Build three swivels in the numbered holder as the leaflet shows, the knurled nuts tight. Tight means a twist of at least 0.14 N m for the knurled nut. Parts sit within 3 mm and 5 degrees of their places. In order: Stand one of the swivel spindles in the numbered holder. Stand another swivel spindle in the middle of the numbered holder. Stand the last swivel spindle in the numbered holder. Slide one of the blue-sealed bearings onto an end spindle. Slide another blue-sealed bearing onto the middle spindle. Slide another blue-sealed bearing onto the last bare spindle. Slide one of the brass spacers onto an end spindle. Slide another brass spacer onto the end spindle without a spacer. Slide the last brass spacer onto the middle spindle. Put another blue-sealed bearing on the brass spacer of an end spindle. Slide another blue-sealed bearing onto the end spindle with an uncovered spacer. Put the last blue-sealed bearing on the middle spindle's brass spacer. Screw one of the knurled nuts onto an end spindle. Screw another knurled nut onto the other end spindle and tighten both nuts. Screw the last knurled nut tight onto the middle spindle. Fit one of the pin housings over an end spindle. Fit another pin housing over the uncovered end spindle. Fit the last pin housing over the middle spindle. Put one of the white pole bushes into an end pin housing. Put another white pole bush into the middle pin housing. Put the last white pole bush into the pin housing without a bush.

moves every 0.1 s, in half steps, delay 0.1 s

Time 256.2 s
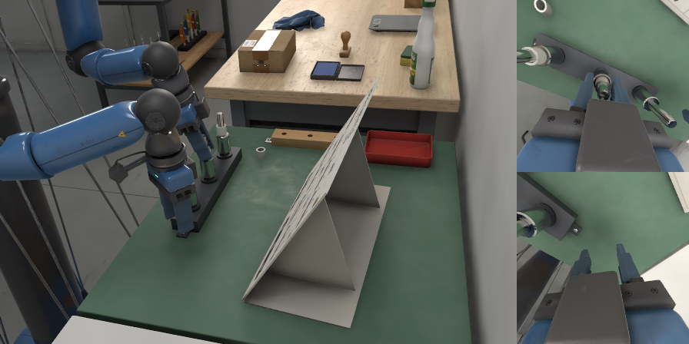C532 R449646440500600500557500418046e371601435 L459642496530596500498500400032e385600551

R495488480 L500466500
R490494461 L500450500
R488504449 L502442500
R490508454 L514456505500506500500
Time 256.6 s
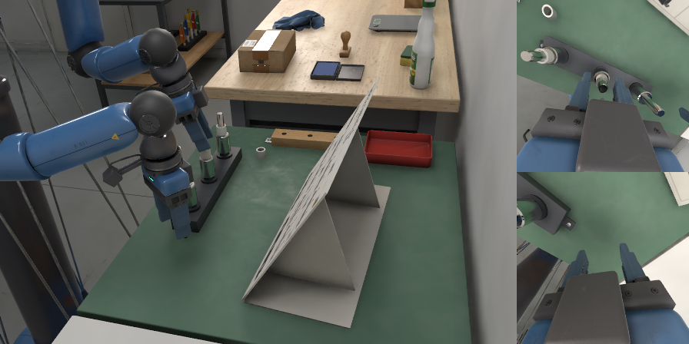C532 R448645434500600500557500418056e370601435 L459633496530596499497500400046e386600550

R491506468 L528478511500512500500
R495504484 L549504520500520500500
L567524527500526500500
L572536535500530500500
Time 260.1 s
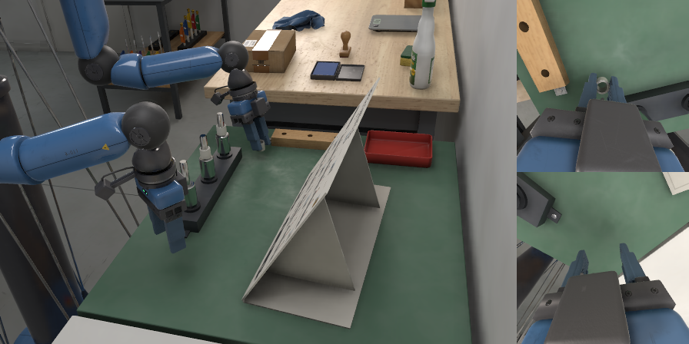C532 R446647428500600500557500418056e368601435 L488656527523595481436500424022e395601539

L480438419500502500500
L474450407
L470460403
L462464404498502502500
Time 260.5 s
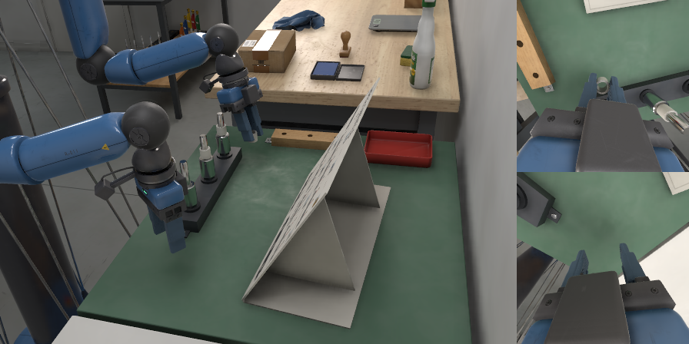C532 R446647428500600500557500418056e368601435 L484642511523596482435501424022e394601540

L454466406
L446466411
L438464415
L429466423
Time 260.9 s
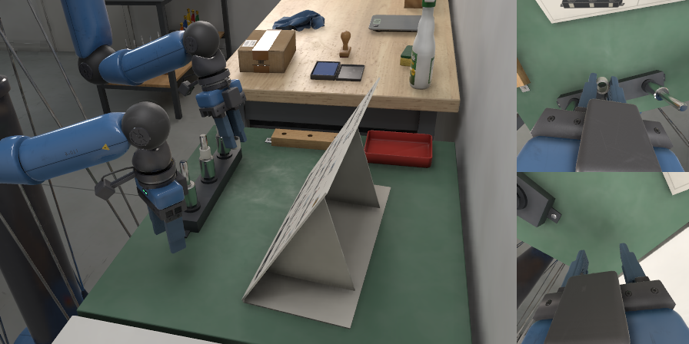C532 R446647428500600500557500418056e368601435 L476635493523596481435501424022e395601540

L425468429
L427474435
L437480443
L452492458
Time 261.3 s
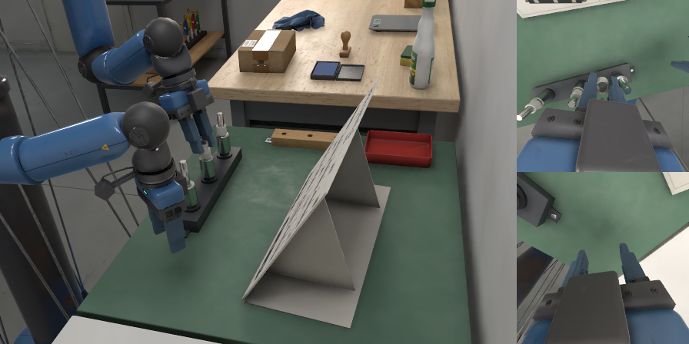C532 R446647428500600500557500418056e368601435 L459627475523595481435501424022e395601541

L469502473
L485504485
L496502496500502500500
hold
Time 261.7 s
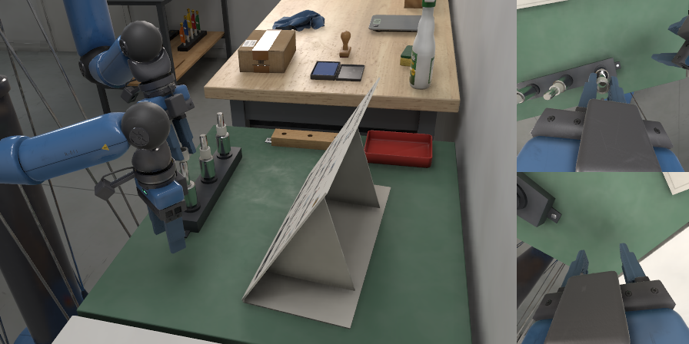C532 R446647428500600500557500418056e368601435 L451627468522596481435500424022e396601540

L500500500
hold
L500504500
L500508500
L500510500
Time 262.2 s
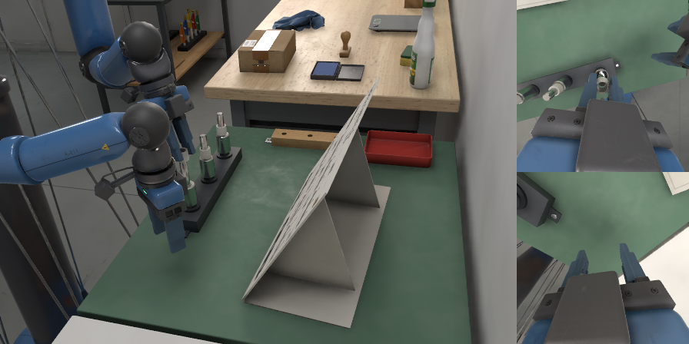C532 R446647428500600500557500418056e368601435 L451627468522596481434500425022e396601540

L500510500
L500510500
L500510500498500500500
L500510500
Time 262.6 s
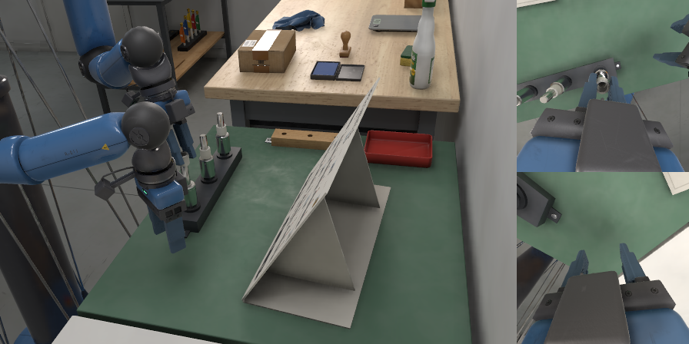C532 R446647428500600500557500418056e368601435 L451629468522596481434500425022e396601541

L500510500
L500510500
L500510500
L500510500
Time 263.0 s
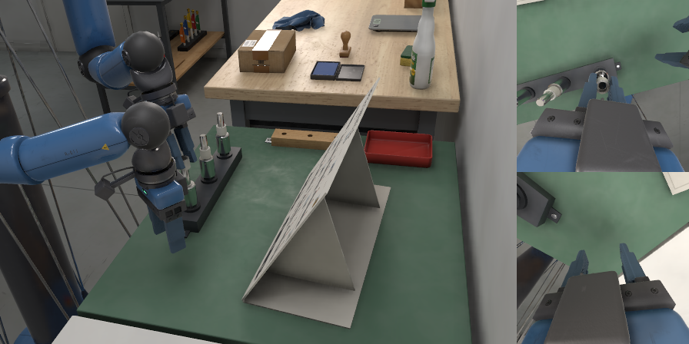C532 R446647428500600500557500418056e368601435 L451632468522595480434500425022e395601542

L500510500
L500510500
L500510500
L500510500
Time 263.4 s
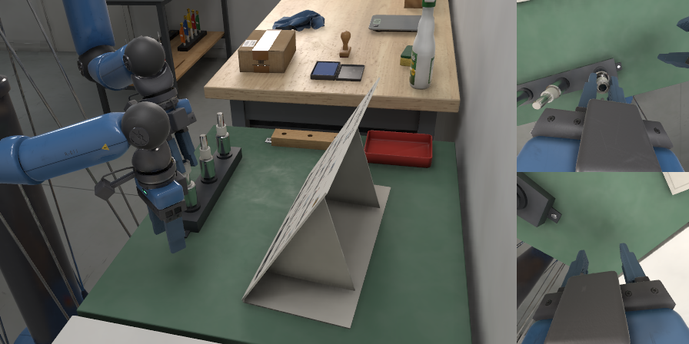C532 R446647428500600500557500418056e368601435 L451634468522595480434500425022e394601543

L500510500
L500508500
L500508500
L500510500
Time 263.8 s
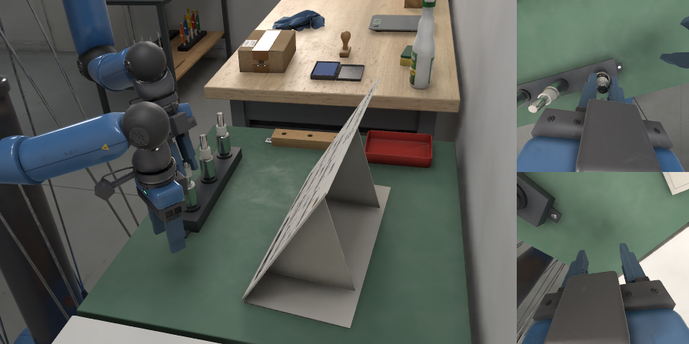C532 R446647428500600500557500418056e368601435 L451636468522595480434500425022e394601543

L500512500
L500510500
L500508500
L500510500
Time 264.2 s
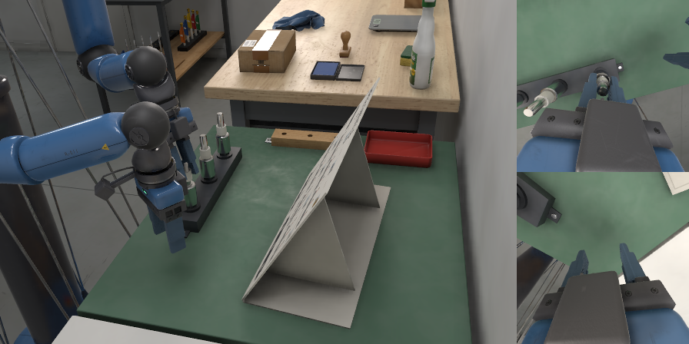C532 R446647428500600500557500418056e368601435 L451639468522595480434500425022e394601544

L500510500500500500510
L500510500
L500510500
hold
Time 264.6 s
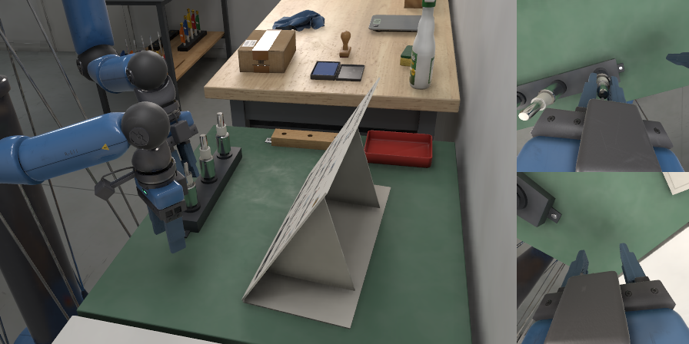C532 R446647428500600500557500418056e368601435 L451641468522595480434500425022e393601544

hold
hold
hold
hold
L500480500500500500523
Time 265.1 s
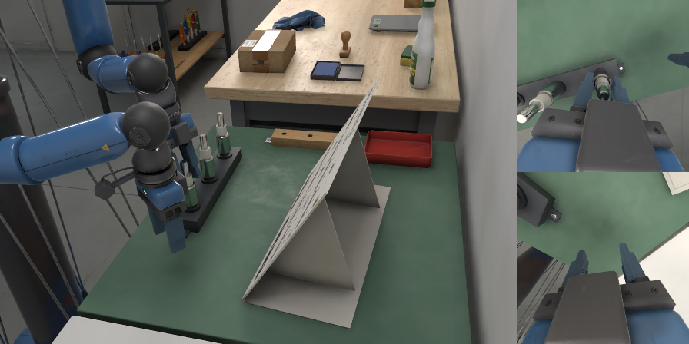C532 R446647428500600500557500418056e368601435 L451642468522595480434500425032e393601544

L500460500
L500446502
L504440508
L511452529500500498500
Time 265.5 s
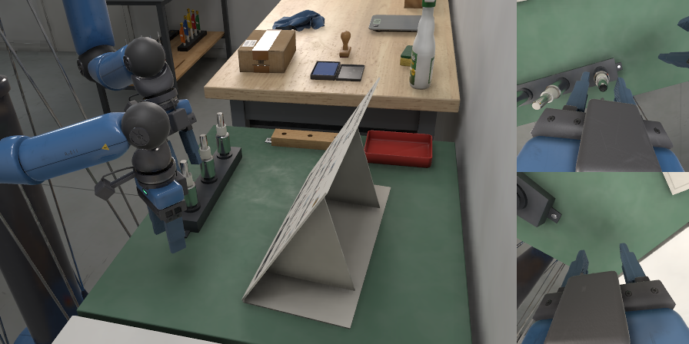C532 R446647428500600500557500418056e368601435 L451632469522595480434500425052e394601543

L520468551498500498500
L531480577496500496500
L538484594496500494500
L538488600496500494500
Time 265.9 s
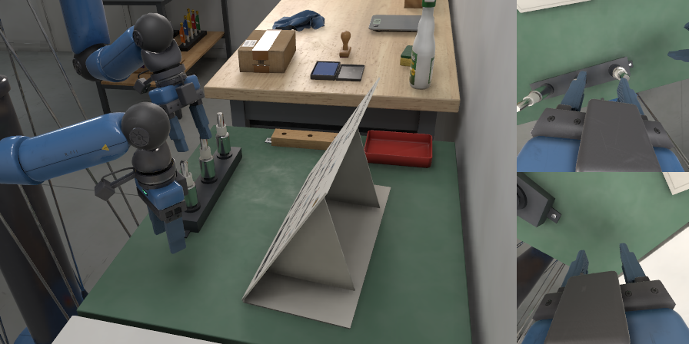C532 R446647428500600500557500418056e368601435 L457626482524594478434500425055e391601546

L539492602496498494500
L540494600496498494500
L540494600496500494500
L539494602496500494500
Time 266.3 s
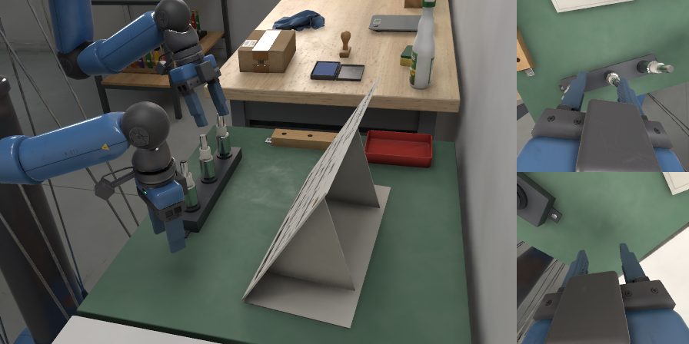C532 R446647428500600500557500418056e368601435 L464624501528593475434499425055e381600547

L541494602496500494500
L541494602496498494500
L541494602496498494500
L540494600496500494500
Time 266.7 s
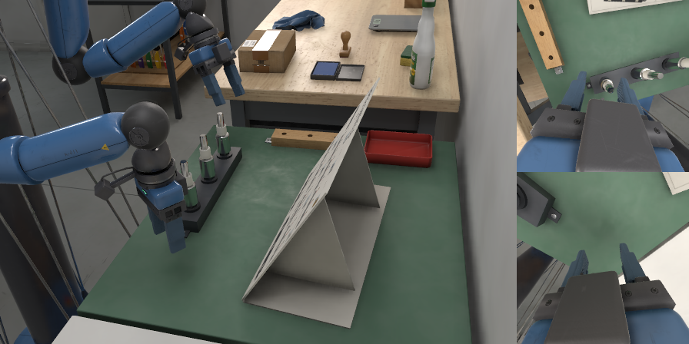C532 R446647428500600500557500418056e368601435 L473622523532590471434499425055e380600539

L538494594498500494500
L529496575498500496500
L520496551
L511498525500498498500
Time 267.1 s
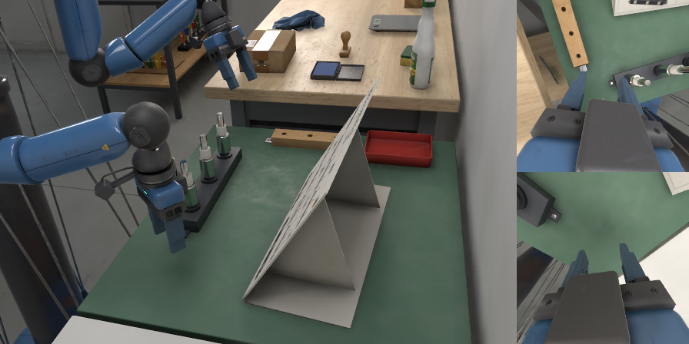C532 R446647428500600500557500418056e368601435 L480621543535588468434499425055e390601537

hold
hold
hold
hold
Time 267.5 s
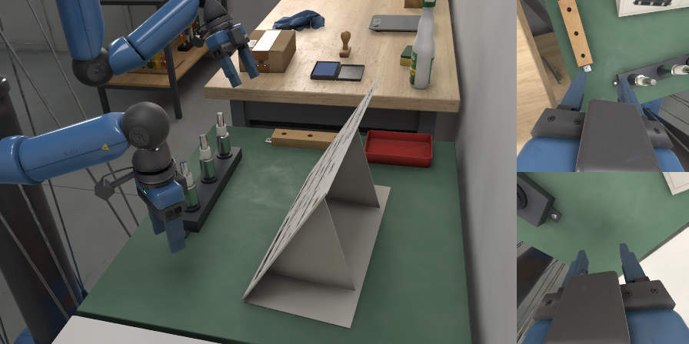C532 R446647428500600500557500418056e368601435 L482621546536588468434500425055e392601538

hold
hold
hold
hold
hold
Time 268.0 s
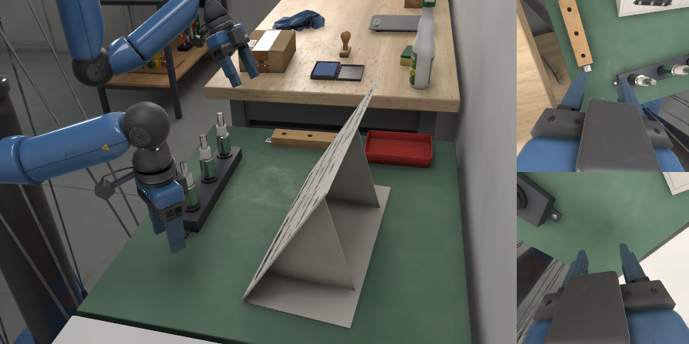C532 R446647428500600500557500418056e368601435 L482621546536588468434500425055e392601538

hold
hold
hold
hold
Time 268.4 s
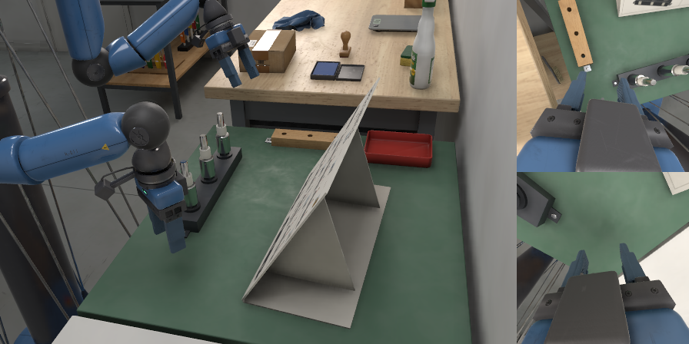C532 R446647428500600500557500418056e368601435 L482621546536588468434500425055e392601538

hold
hold
hold
hold
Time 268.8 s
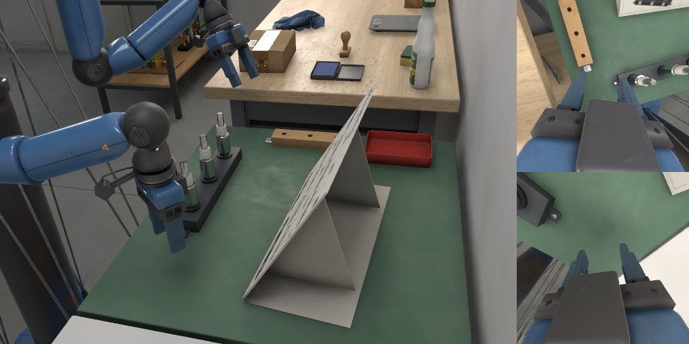C532 R446647428500600500557500418056e368601435 L482621546536588468434500425055e392601538

done
